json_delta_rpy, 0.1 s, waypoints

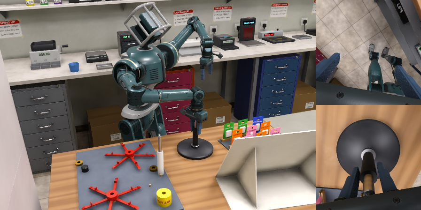R 490 -235 118, -1 -1 -100, -96 27 1, 35. L 328 257 245, 0 0 -100, 0 -100 0, 110. Base. Camera 1074 -1483 907, -49 76 -42, 85 53 -3

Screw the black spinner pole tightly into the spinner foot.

{"right": {"position": {"x": -0.3, "y": -0.5, "z": -0.1}, "rotation": {"roll": 0.4, "pitch": 0.2, "yaw": 28.5}}, "left": {"position": {"x": -0.2, "y": 0.1, "z": -0.3}}, "base": {"forward": 0.1, "left": 0.1, "turn_left": 0.0}}
